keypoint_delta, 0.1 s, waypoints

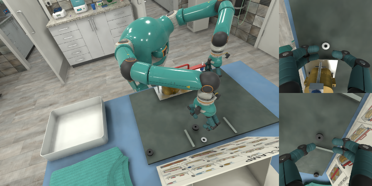R 168 600 379, 1 100 -1, 58 -1 -82, 39, tips 0 -33 132, 12 23 131, -12 24 131. L 325 638 716, -1 100 1, 23 2 -97, 30, tips 0 24 130, 12 -23 131, -12 -23 131. Base. Camera 686, -13 70 71, 98 18 0

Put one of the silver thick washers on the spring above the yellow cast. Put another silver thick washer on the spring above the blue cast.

R502511481499500488500500513t500508497i500500500m500500500 L500499500501501496499501505t500500500i500500500m500500500 B500500499
